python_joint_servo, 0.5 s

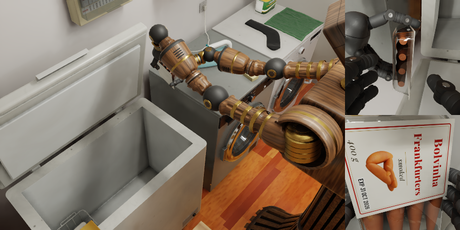R joints 62 -10 23 73 -56 -18, 820 96 1108, 39 89 -22, 89 -31 34, 103, tips 0 -63 145, 23 58 146, 0 58 146, -23 58 147. L joints 75 -2 44 19 -103 -88, 795 135 1221, 24 -33 -91, 15 94 -30, 62, tips 0 41 145, 23 -39 147, 0 -39 147, -23 -39 146. Torso joints 848. Camera -104 974 2199, 48 -47 -74, -71 -70 -2
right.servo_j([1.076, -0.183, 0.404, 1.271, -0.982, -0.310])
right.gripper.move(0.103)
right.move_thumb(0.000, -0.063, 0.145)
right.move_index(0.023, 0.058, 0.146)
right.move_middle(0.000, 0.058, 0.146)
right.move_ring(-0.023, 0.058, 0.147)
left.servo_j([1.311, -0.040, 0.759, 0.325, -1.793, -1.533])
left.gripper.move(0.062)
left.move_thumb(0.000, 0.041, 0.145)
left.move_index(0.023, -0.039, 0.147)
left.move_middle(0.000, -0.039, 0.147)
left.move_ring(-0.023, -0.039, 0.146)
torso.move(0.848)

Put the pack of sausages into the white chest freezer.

right.servo_j([1.071, -0.184, 0.417, 1.265, -0.985, -0.301])
right.gripper.move(0.088)
right.move_thumb(0.000, -0.044, 0.147)
right.move_index(0.023, 0.046, 0.147)
right.move_middle(0.000, 0.046, 0.147)
right.move_ring(-0.023, 0.047, 0.148)
left.servo_j([1.283, -0.053, 0.750, 0.317, -1.752, -1.508])
left.gripper.move(0.053)
left.move_thumb(0.000, 0.036, 0.145)
left.move_index(0.023, -0.034, 0.147)
left.move_middle(0.000, -0.034, 0.147)
left.move_ring(-0.023, -0.034, 0.146)
